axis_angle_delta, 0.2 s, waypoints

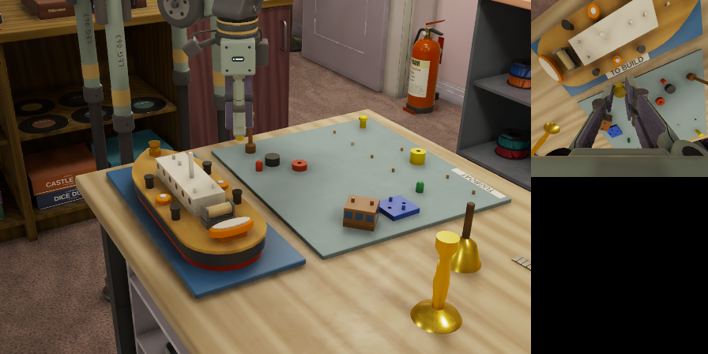R 718 -158 171, -1 1 -100, -87 50 1, 18. Base. Camera 1593 -656 587, -75 47 -46, 53 85 0

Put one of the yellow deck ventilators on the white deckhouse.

position: 1.8 -5.2 -0.4; rotation: -0.15 -0.27 0.95 2.2; gripper: 1.0
base: 0.0 0.0 0.0
